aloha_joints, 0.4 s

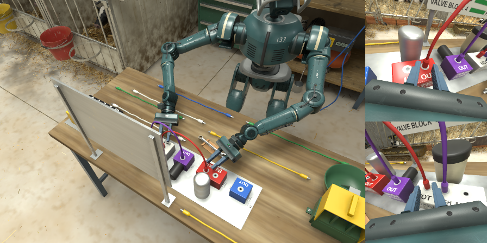R joints 61 58 -75 87 -149 17 48, 664 -313 906, 89 24 -39, 26 -97 0, 27. L joints 76 9 -91 57 -143 19 46, 710 -63 908, 74 -53 -41, -58 -81 0, 27. Torso joints 354. Base. Camera 1279 117 1889, -57 -30 -76, -40 91 -6
[1.320, 0.157, -1.595, 1.001, -2.489, 0.331, 0.811, 0.24, 1.070, 1.018, -1.316, 1.514, -2.594, 0.299, 0.835, 0.24, 0.354, 0.000, 0.000, 0.000]

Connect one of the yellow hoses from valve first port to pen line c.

[1.428, 0.424, -1.651, 1.438, -2.369, 0.543, 0.783, 0.27, 1.075, 1.242, -1.328, 1.810, -2.512, 0.383, 0.784, 0.27, 0.355, 0.000, 0.000, 0.000]
